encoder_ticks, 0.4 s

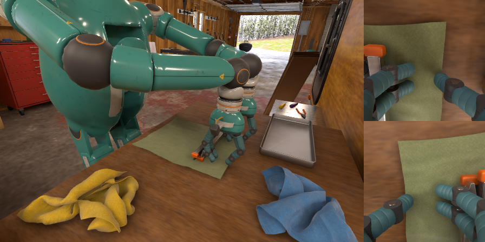R joints 74 27 -65 71 71 -87 -125, 515 -57 821, -1 0 -100, -100 -1 1, 26, tips 0 -22 145, 12 21 147, -12 21 147. L joints 71 30 -60 75 -112 89 56, 514 82 822, 0 0 -100, 100 2 0, 22, tips 0 20 145, 12 -19 146, -12 -19 147. Torso joints 484. Base. Camera 655 -511 1138, -47 78 -41, 85 53 3
2890,2352,1313,2853,2850,1059,628,26,0,-22,145,12,21,147,-12,21,147,2850,2386,1360,2897,770,3060,2685,22,0,20,145,12,-19,146,-12,-19,147,484,0,0,2048

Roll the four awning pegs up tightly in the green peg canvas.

2887,2351,1311,2851,2848,1063,628,26,0,-22,145,12,21,147,-12,21,147,2847,2384,1358,2895,767,3055,2684,23,0,21,145,12,-19,146,-12,-20,146,484,0,0,2048
